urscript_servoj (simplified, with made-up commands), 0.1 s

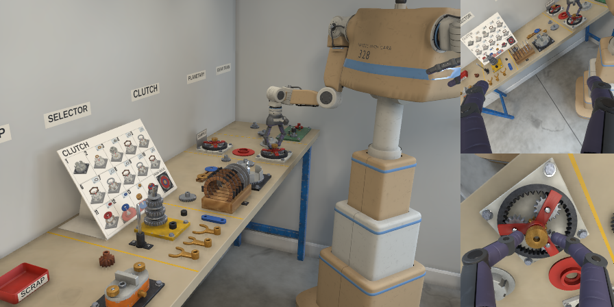R joints 8 -8 61 98 -68 -102 2, 244 -429 923, 0 0 -100, 100 7 0, 35, tips 0 -26 146, 0 26 146. L joints 71 119 -63 122 -45 57 129, 248 386 1342, 36 -77 -53, -92 -21 -32, 126, tips 0 75 146, 0 -74 147. Torso joints 728. Base. Camera 1275 1130 1511, -43 -84 -32, -89 46 0
right: servoj([0.1465, -0.1449, 1.0717, 1.7120, -1.1806, -1.7874, 0.0307])
right: rq_move(183)
right: set_thumb([0.000, -0.026, 0.146])
right: set_index([0.000, 0.026, 0.146])
left: servoj([1.2421, 2.0854, -1.0964, 2.1224, -0.7823, 1.0035, 2.2473])
left: rq_move(0)
left: set_thumb([0.000, 0.075, 0.146])
left: set_index([0.000, -0.074, 0.147])
set_torso([0.728])
set_base([0.000, 0.000, 0.0000])

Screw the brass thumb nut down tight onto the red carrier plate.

right: servoj([0.1509, -0.1479, 1.0841, 1.7098, -1.1836, -1.7862, -0.4575])
right: rq_move(184)
right: set_thumb([0.000, -0.025, 0.146])
left: servoj([1.2419, 2.0855, -1.0997, 2.1221, -0.7813, 1.0028, 2.2450])
set_torso([0.729])
